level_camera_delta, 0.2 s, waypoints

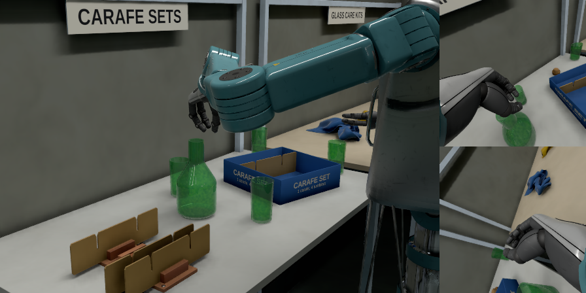R 424 337 1646, -99 -7 11, 8 36 93, 12, tips 16 33 124, 21 60 125, 4 60 125. L -22 281 1245, 20 93 30, 71 8 -70, 13, tips 15 -33 124, 21 -61 125, 4 -61 125. Base. Camera 506, 0 26 97, 100 -1 0

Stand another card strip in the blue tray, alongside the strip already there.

R500500500500500500504t500498501i500502501m500501501 L468493455499498500499t500499500i500500500m500500500 B500500500
